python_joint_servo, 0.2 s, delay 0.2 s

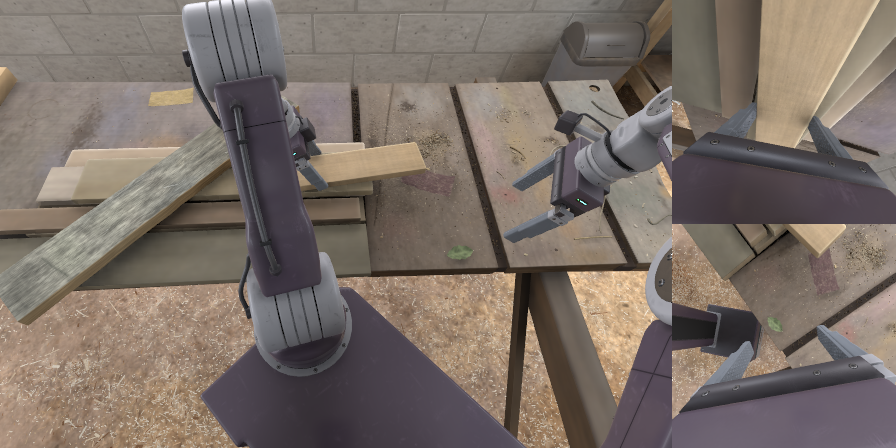R joints -20 47 58 21 76 82, 480 66 166, -13 32 -94, 92 39 0, 110. L joints 59 36 106 35 45 -122, 340 453 76, 34 -22 -91, 58 81 2, 88. Torso joints 563. Camera -10 49 710, 37 36 -86, 70 -71 0
right.servo_j([-0.358, 0.828, 1.018, 0.362, 1.323, 1.431])
right.gripper.move(0.110)
left.servo_j([1.036, 0.624, 1.852, 0.608, 0.786, -2.121])
left.gripper.move(0.088)
torso.move(0.563)

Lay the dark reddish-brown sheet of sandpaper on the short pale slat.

right.servo_j([-0.356, 0.825, 1.022, 0.362, 1.322, 1.430])
left.servo_j([1.034, 0.629, 1.846, 0.597, 0.793, -2.107])
left.gripper.move(0.110)
